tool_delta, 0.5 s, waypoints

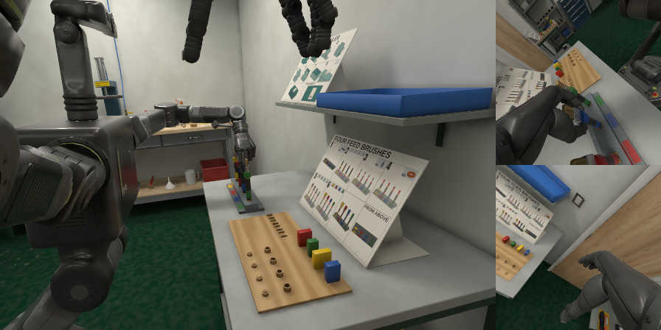R 7 -36 287, 0 100 0, 98 0 21, 96, tips 15 -12 123, 21 106 124, 4 106 125, -13 107 122, -28 104 102. L -42 315 1058, 0 100 0, -21 0 98, 21, tips 15 -29 124, 24 -65 125, 6 -64 125, -10 -43 56, -22 -41 51. Base. Camera 462, -2 28 96, 100 7 0

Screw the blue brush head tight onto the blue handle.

R499501501500500500500 L499499500500500623485t500485496i499507498m500507497r500500500l501501501 B500500500
